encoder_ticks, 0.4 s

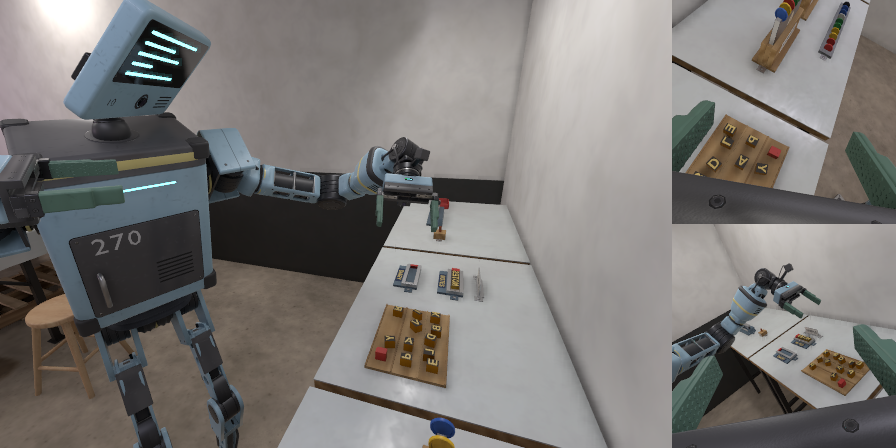R joints 72 38 -23 122 -75 56 -5, 412 -72 492, 14 99 -8, 98 -15 -13, 110. L joints 56 62 -9 87 -77 82 -35, 531 432 320, 49 -64 -59, -74 -66 11, 110. Torso joints 481. Base. Camera 918 -134 578, -69 63 -36, 68 73 -3
2867,2479,1782,3430,1197,2684,1990,110,2683,2758,1946,3034,1170,2985,1647,110,481,0,0,2048

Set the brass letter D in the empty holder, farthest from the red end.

2867,2479,1782,3430,1198,2684,1990,110,2788,2668,1797,2854,1063,3073,1420,50,481,0,0,2048
